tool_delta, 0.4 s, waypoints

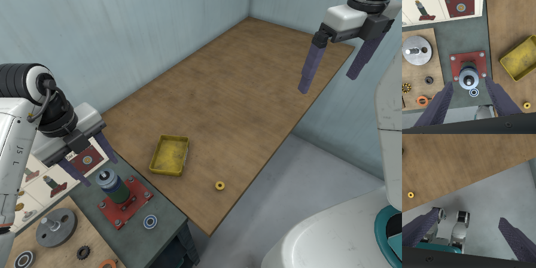R 290 342 428, 0 100 0, 95 0 31, 128. L -275 452 264, 1 100 0, 64 0 77, 68. Base. Camera 658, -4 78 63, 100 6 0

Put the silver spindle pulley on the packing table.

R500500500 L500499543500500504460 B500500500
